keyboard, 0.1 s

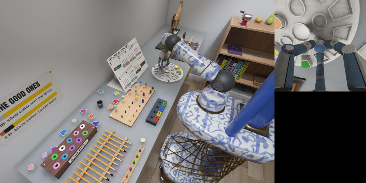R 239 769 1108, -1 100 -1, -84 0 55, 22, tips 0 -20 146, 16 9 146, -16 9 146. Base. Camera 822, 1 70 71, 100 -2 0

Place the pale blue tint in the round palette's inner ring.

> x15
